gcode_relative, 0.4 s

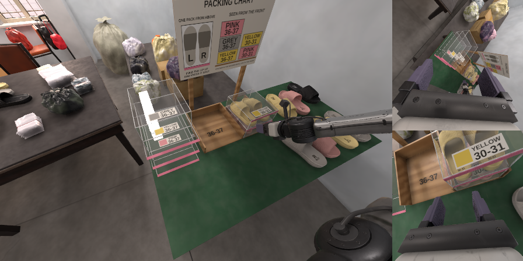R 360 -542 167, 68 -19 -71, -34 -94 -8, 57. L 504 168 654, 55 -33 -76, 30 -77 56, 94. Base. Head -36 52. Camera 220 -44 659, 50 -36 -79, -59 -81 0

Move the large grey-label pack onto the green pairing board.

T1 G91 G1 X60.2 Y78.9 Z35.8 A1.9 B-7.8 C-14.0 S34.2
